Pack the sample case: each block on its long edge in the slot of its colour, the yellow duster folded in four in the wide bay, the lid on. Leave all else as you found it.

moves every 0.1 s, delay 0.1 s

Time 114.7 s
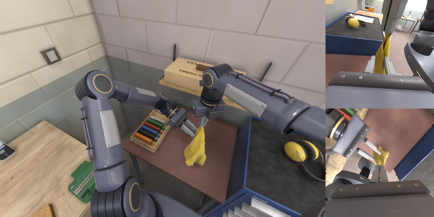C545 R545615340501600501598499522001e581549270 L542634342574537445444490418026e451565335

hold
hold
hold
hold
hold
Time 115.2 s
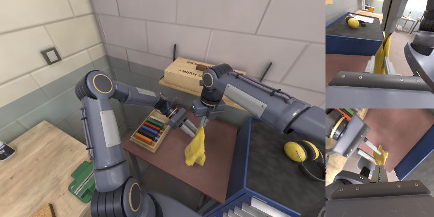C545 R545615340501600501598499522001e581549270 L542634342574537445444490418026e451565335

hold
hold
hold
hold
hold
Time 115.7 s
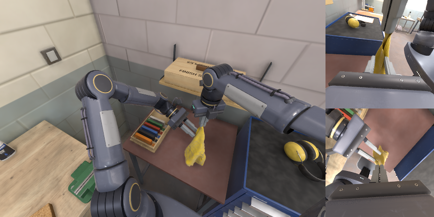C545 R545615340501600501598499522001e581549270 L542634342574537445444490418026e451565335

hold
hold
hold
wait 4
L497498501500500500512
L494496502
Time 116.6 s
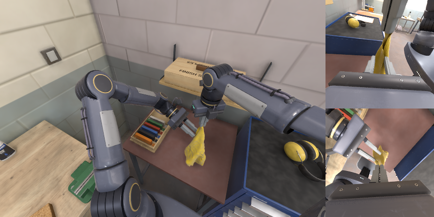C545 R545615340501600501598499522001e581549270 L542634342574537445444490418026e451565335

L492495503
L493496503
hold
hold
hold
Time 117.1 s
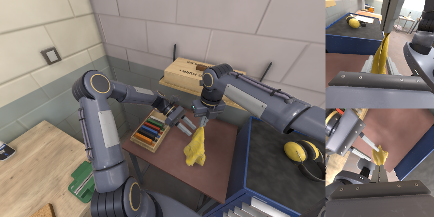C545 R545615340501600501598499522001e581549270 L539633344574537445444490418038e450564334

hold
L500499499
hold
hold
hold
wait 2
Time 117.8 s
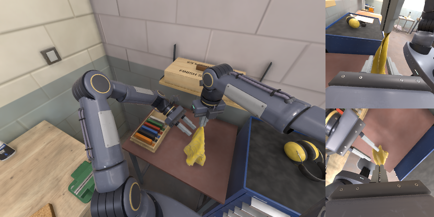C545 R545615340501600501598499522001e581549270 L539633344574537444444490418038e450564334

hold
hold
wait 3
R500499498501500501500 L499495500501500500496
R500499498504500501500 L497491501
R501499498508500502500 L496488502
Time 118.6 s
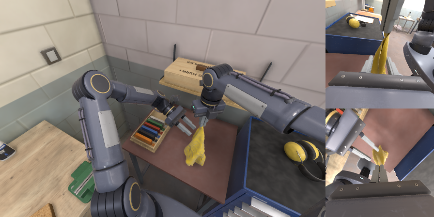C545 R545615340500600501598500522001e581549270 L539632345574538445444490418038e450564333

R501500498512500503500 L496487503
R501500499514501503500 L497488503
R500499499516501503500 L497490502
R500499499517500503500 L498494501
R500499498517500504500
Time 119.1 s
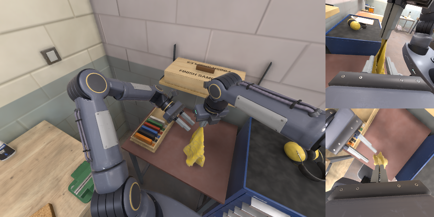C545 R545615340495597523598500521001e585544259 L537627347574538445444491418034e449561331

R501499498516500504500 L500499499
R501499498514500503500
R500499499510500502500
R500499499506500501500
hold
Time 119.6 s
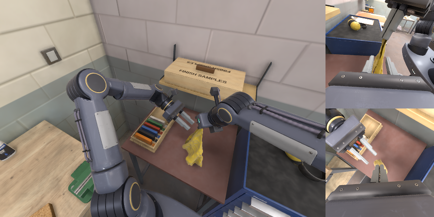C545 R545615340489588547598500521001e588541247 L536626347574538445444491418034e449561331

R500499499501500500500
R500499498
hold
hold
hold
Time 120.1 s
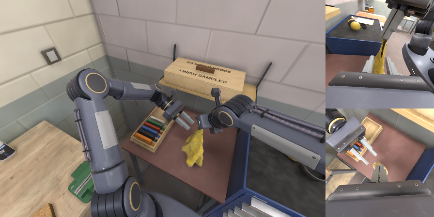C545 R545615340489587549598500521001e588541246 L537626347574538445444491418034e449561331

hold
hold
hold
hold
hold
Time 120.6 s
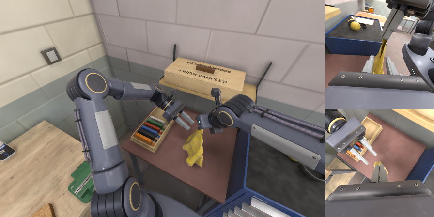C545 R545615340489587549598500521001e588541246 L537626347574538445444491418034e449561331

hold
hold
L500505500
L499511502501501499500
L498518504501501498500
L497522504502501497500
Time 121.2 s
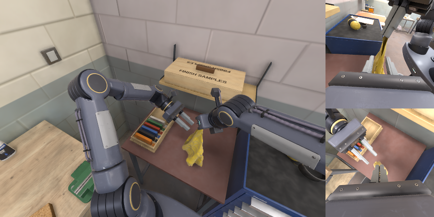C545 R545615340489587549598500521001e588541246 L536628347574538445444491418034e449563332

L497524504502501497500
L497523504502501497500
L497523505502501497500e502516512
L497523505502501497500
L498519504502501498500
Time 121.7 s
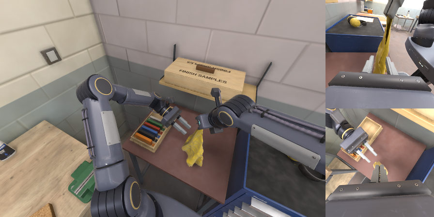C545 R545615340489587549598500521001e588541246 L535641351575535444441497419034e448571339

L498514502
L499507501501500499500
hold
hold
L500499498
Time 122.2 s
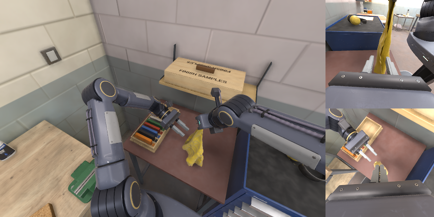C545 R545615340489587549598500521001e588541246 L534647352576534444440500420034e448576342

hold
L501500497499500501500
L503500496498499502500
L506501494497499502500
L508503492497499502500
L510504490
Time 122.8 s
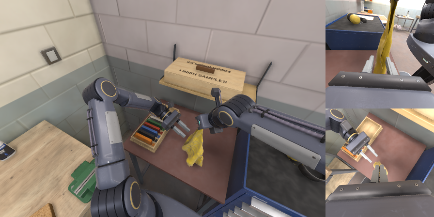C545 R545615340489587549598500521001e588541246 L535648351575534444441496419034e449576342

L511504489
L510504491
L508503493
hold
hold
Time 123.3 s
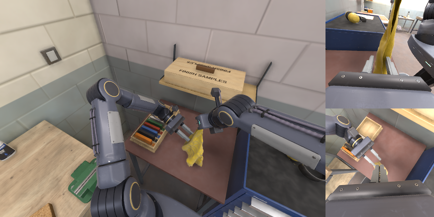C545 R545615340489587549598500521001e588541246 L540650347575534444442495419034e451577343

L500499498
hold
hold
L500500498500500501466
L499500496
hold
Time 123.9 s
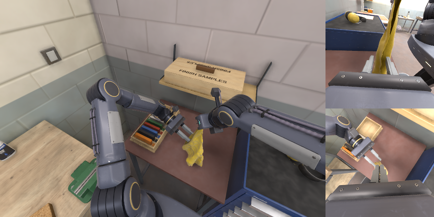C545 R545615340489587549598500521001e588541246 L540650347575534444442495419034e451577343

hold
hold
hold
hold
hold
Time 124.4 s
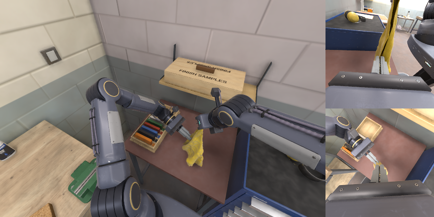C545 R545615340489587549598500521001e588541246 L540650346575534444442494419002e451577343

hold
hold
hold
hold
hold
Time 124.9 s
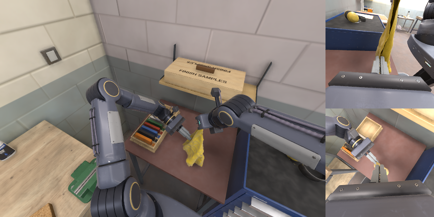C545 R545615340489587549598500521001e588541246 L540650346575534443442494419002e451577343

hold
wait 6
L500499499500500500509
L500500499
L500503499501500499500
L499508499
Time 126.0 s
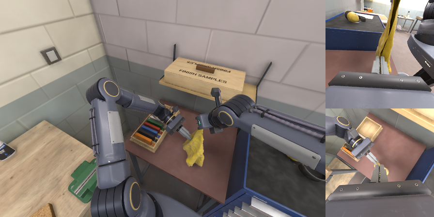C545 R545615340489587549598500521001e588541246 L540650346575534443442494419002e451577343

R500499499 L498515500501500499500
L497521501502500499500
L497524502503501499500
L497524501
L497520501502500500500
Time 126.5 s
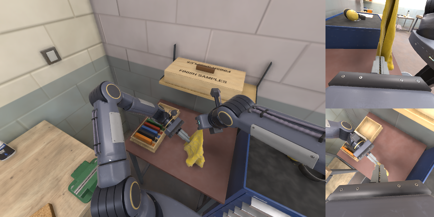C545 R545615340489587548598500521001e588541246 L539658347576533443441498420003e451583346

L497514501
L498508500
L499504499501500501500
hold
hold
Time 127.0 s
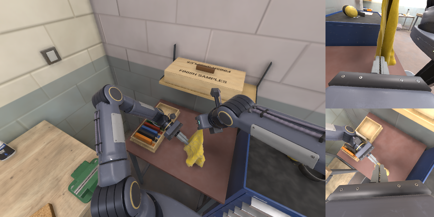C545 R545615340489587549598500521001e588541246 L539664347576533444440500420003e450587348

hold
L499505500
L499509500
L498514501
L498517501
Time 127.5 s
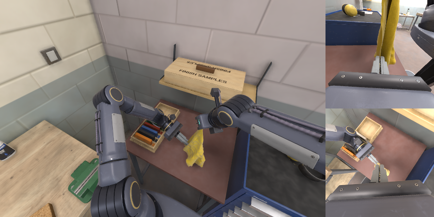C545 R545615340489587549598500521001e588541246 L538666347575533444440500420003e451589349

L498516501
L498510500
R501498496500499500500 L496504498502500502500
R501500493500497499500 L494499497503499504500
R501501490499495499500 L492493496504499506500
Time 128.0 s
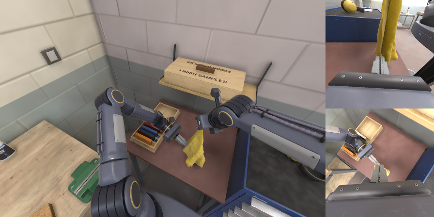C545 R545615340489587548597500523001e588541246 L537670347575535444440500420003e451592350

R502503488498493498500 L490489494505499508500
R503506484497490498500 L486483492507498510500
R502508480496487497500 L482479490508498512500e501451474
R503509478495485497500 L480476489509498514500e503447467
R503510477495484497500 L478474489510498515500
